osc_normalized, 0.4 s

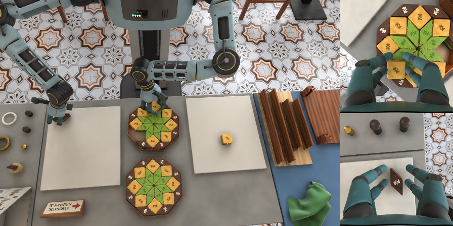R 368 -413 811, -3 -39 -92, -100 6 0, 38, tips 19 -27 131, 19 27 131, -19 27 131, -19 -27 131. L 361 14 822, 29 27 -92, 67 -74 0, 18, tips 19 20 129, 19 -14 128, -19 -27 131, -19 26 131. Base. Camera 823 -18 1808, -40 8 -91, 7 100 6

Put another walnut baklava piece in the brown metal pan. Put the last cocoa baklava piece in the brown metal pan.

[0.003, -0.003, -0.016, 0.000, 0.000, 0.000, 0.65, 0.000, 0.044, 0.001, 0.000, -0.043, 0.000, 0.000, -0.053, -0.006, 0.000, 0.050, -0.003, -0.001, -0.001, -0.015, 0.000, 0.000, 0.000, 0.22, 0.000, 0.078, 0.014, 0.000, -0.111, 0.023, 0.000, -0.108, 0.020, 0.000, 0.110, 0.021, 0.000, 0.000, 0.000]
